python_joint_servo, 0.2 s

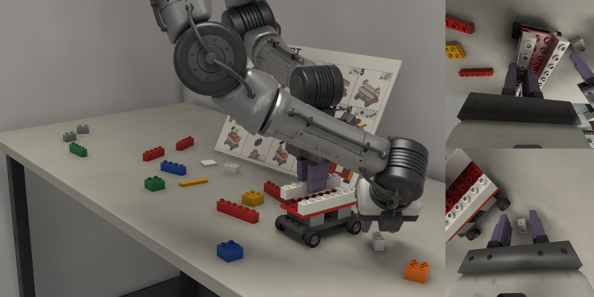R joints 18 4 -20 50 56 -71 75, 435 -76 48, -13 66 -74, 98 20 0, 36. L joints 14 6 -62 82 15 -84 -75, 315 -26 89, 0 0 -100, 72 -70 0, 15. Torso joints 589. Base. Camera 404 -1137 488, -21 93 -29, 97 22 0
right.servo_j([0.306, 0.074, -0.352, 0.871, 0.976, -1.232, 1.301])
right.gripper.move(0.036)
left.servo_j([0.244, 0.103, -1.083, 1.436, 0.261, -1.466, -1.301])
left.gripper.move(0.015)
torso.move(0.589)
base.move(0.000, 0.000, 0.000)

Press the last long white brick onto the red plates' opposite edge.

right.servo_j([0.319, 0.066, -0.350, 0.828, 0.980, -1.215, 1.276])
left.servo_j([0.242, 0.101, -1.084, 1.417, 0.259, -1.447, -1.303])
left.gripper.move(0.000)
